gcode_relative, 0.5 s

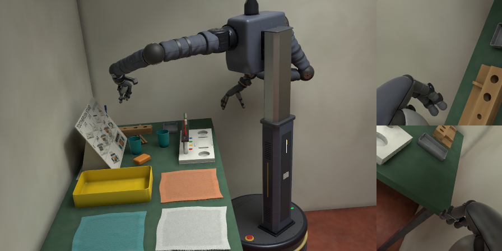R 249 -60 79, 0 0 -100, 71 70 0, 96, tips 15 -12 123, 21 106 124, 4 106 125, -13 107 122, -28 104 102. L 513 508 231, 30 15 -94, -44 90 1, 34, tips 15 -22 125, 24 -71 126, 6 -71 125, -10 -40 66, -21 -39 59. Base. Camera -1300 1572 906, 71 -59 -38, -66 -75 -7

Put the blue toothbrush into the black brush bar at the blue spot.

T2 G91 G1 X86.4 Y20.9 Z-4.9 A0.2 B-0.8 C15.2 S34.0
